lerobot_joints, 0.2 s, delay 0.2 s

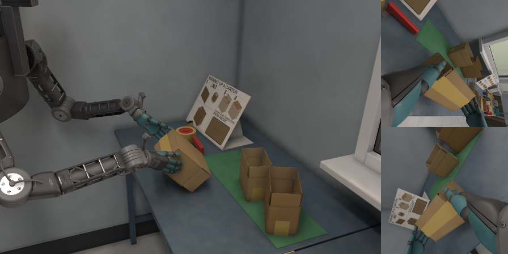R joints 28 36 -39 90 86 -40 72, 594 -71 1001, -1 100 -8, 79 -4 -62, 31, tips 55 104 74, 27 144 96, 4 155 100, -17 145 97. L joints 12 21 -17 100 60 -49 81, 579 72 997, 15 -99 -7, -76 -16 62, 31, tips 56 -104 74, 27 -144 97, 4 -156 98, -17 -145 97. Torso joints 430. Base. Camera 632 -1308 1652, 6 91 -41, 100 -6 1
{"right_j1.pos": 28.5, "right_j2.pos": 36.0, "right_j3.pos": -38.8, "right_j4.pos": 90.3, "right_j5.pos": 86.4, "right_j6.pos": -39.9, "right_j7.pos": 71.7, "right_grip.pos": 32, "right_thumb_x.pos": 55.3, "right_thumb_y.pos": 104.2, "right_thumb_z.pos": 74.3, "right_index_x.pos": 27.1, "right_index_y.pos": 144.4, "right_index_z.pos": 95.9, "right_middle_x.pos": 4.1, "right_middle_y.pos": 155.3, "right_middle_z.pos": 99.6, "right_ring_x.pos": -17.4, "right_ring_y.pos": 144.8, "right_ring_z.pos": 97.0, "left_j1.pos": 11.5, "left_j2.pos": 20.9, "left_j3.pos": -17.4, "left_j4.pos": 99.6, "left_j5.pos": 60.2, "left_j6.pos": -48.8, "left_j7.pos": 80.6, "left_grip.pos": 32, "left_thumb_x.pos": 55.7, "left_thumb_y.pos": -104.0, "left_thumb_z.pos": 74.3, "left_index_x.pos": 26.9, "left_index_y.pos": -144.1, "left_index_z.pos": 96.6, "left_middle_x.pos": 3.8, "left_middle_y.pos": -156.0, "left_middle_z.pos": 98.4, "left_ring_x.pos": -17.5, "left_ring_y.pos": -145.1, "left_ring_z.pos": 96.7, "t1.pos": 429.8, "forward.pos": 0.0, "left.pos": 0.0, "turn_left.pos": 0.0}

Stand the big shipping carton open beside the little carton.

{"right_j1.pos": 16.8, "right_j2.pos": 26.8, "right_j3.pos": -29.4, "right_j4.pos": 83.4, "right_j5.pos": 102.1, "right_j6.pos": -34.5, "right_j7.pos": 30.0, "right_grip.pos": 16, "right_thumb_x.pos": 55.2, "right_thumb_y.pos": 104.5, "right_thumb_z.pos": 74.5, "right_index_x.pos": 26.8, "right_index_y.pos": 143.1, "right_index_z.pos": 97.5, "right_middle_x.pos": 5.0, "right_middle_y.pos": 146.4, "right_middle_z.pos": 109.4, "right_ring_x.pos": -17.6, "right_ring_y.pos": 144.5, "right_ring_z.pos": 97.9, "left_j1.pos": 5.9, "left_j2.pos": 18.7, "left_j3.pos": -16.4, "left_j4.pos": 91.0, "left_j5.pos": 83.7, "left_j6.pos": -35.5, "left_j7.pos": 38.9, "left_grip.pos": 28, "left_thumb_x.pos": 55.4, "left_thumb_y.pos": -103.6, "left_thumb_z.pos": 74.8, "left_index_x.pos": 26.8, "left_index_y.pos": -143.8, "left_index_z.pos": 96.7, "left_middle_x.pos": 5.1, "left_middle_y.pos": -149.8, "left_middle_z.pos": 105.7, "left_ring_x.pos": -16.6, "left_ring_y.pos": -142.3, "left_ring_z.pos": 100.4, "t1.pos": 429.9, "forward.pos": 0.0, "left.pos": 0.0, "turn_left.pos": 0.0}
